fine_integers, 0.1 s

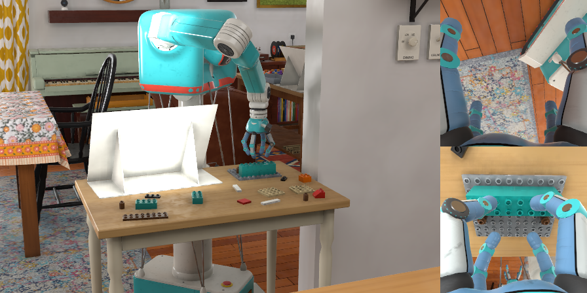R 342 -170 825, 0 -1 -100, -100 4 0, 52, tips 0 -33 123, 33 0 123, 0 33 123, -33 0 123. L -131 349 477, 7 -3 -100, 97 -22 8, 126, tips 0 73 123, 73 0 123, 0 -73 123, -73 0 123. Base. Camera 1049 -2120 1339, -39 89 -23, 92 40 0
34241,-16969,82515,21750,-22604,49,5250,0,-3289,12330,3296,0,12307,0,3300,12295,-3259,0,12294,-13141,34939,47659,24019,19167,541,12610,0,7270,12313,7279,0,12309,0,-7278,12309,-7278,0,12309,0,0,0

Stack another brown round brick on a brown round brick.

34202,-17035,82467,21737,-22594,30,5262,0,-3309,12328,3263,0,12300,0,3349,12315,-3284,0,12293,-13109,34925,47655,24026,19169,535,12610,0,7273,12311,7281,0,12308,0,-7280,12308,-7280,0,12308,1,-2,-1
